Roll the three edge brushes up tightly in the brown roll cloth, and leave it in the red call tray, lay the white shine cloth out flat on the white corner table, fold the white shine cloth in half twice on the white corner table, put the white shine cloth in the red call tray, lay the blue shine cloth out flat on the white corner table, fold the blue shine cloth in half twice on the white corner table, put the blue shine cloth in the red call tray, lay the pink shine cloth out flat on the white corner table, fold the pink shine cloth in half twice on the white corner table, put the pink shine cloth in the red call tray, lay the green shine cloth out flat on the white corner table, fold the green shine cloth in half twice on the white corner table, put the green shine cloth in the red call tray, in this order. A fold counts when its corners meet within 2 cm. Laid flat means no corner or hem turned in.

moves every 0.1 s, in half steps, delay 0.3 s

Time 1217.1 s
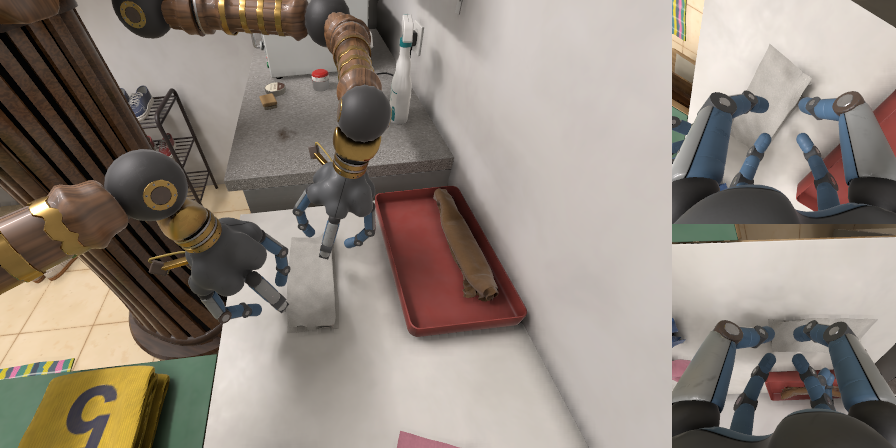C547 R464622321528596505561478576044t500468679i532500679m500532679r468500679e367548247 L493626354477597498523507597066t500542679i543500679m500457679r458500679e493551459

R475508540500500494500 L480510480496526494500
R475510538 L480510480494524494500
R477510536498500496500 L480510481496524494500
R481508534498500496500 L483510483496522496500e496500472
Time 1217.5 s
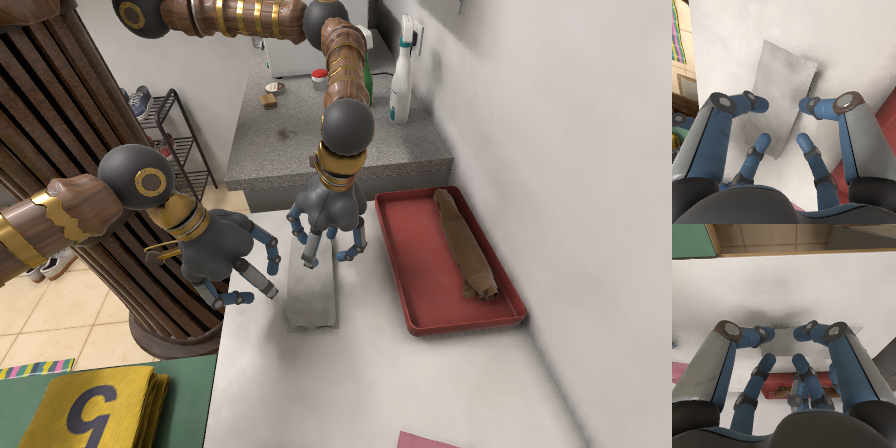C547 R459624328532594504561476575044t500468679i532500679m500532679r468500679e368550247 L488628349480598499544510589066t500542679i543500679m500457679r458500679e492552454

R482508531500500496500 L485508485496518496500e496500476
R486506527 L487506489496516496500
R488504521500500498500 L487506491498512498500
R491504517 L491504493498508498500
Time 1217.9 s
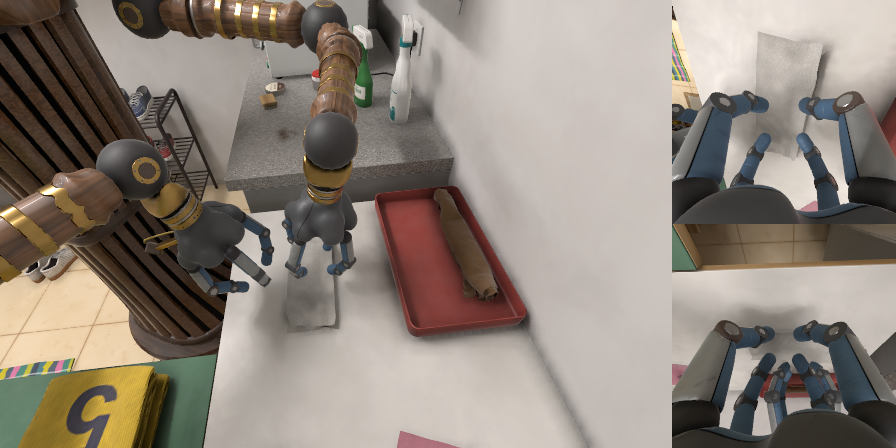C547 R454626335535593503560475575044t500468679i532500679m500532679r468500679e370554248 L485631345483599499558511580066t500542679i543500679m500457679r458500679e492552449

hold
R496498504 L498498502500502500500
R498498502
L498498502
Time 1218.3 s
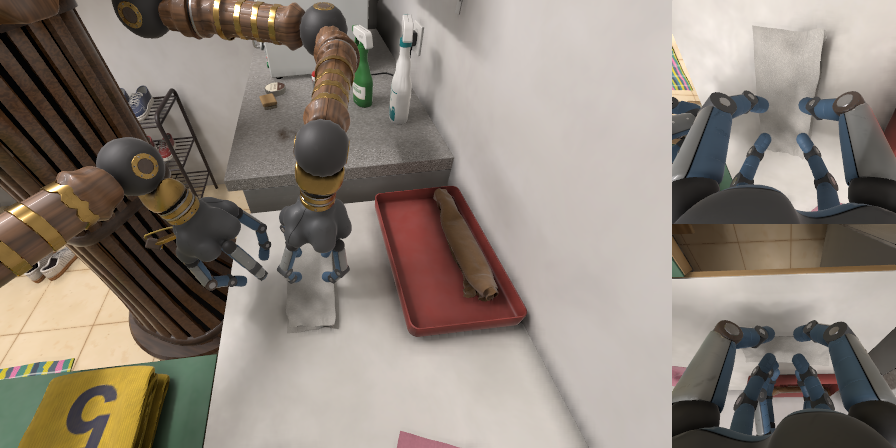C547 R453627338536593503560474575044t500468679i532500679m500532679r468500679e372556249 L483632343484599499564511576066t500542679i543500679m500457679r458500679e491553448

hold
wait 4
L498506502
L498514502
L498520502
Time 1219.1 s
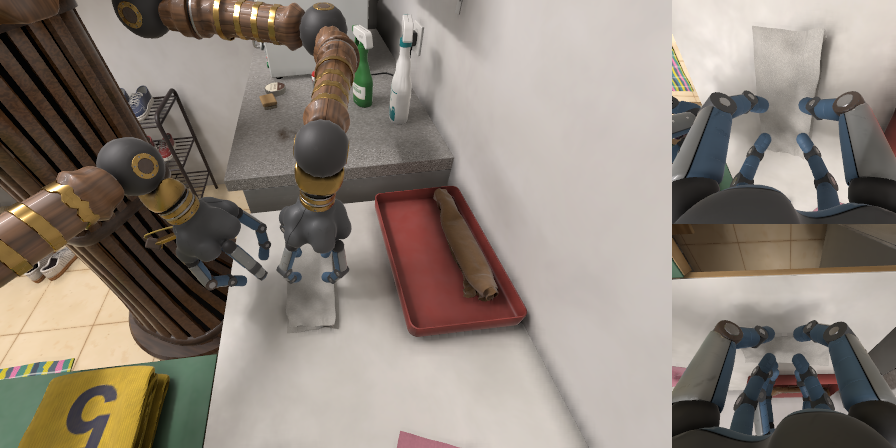C547 R453627338536593503560474575044t500468679i532500679m500532679r468500679e372556249 L483632343484599499564511576066t500542679i543500679m500457679r458500679e491553447

L500520504498500498500
L500520504
L498518502
L498514502
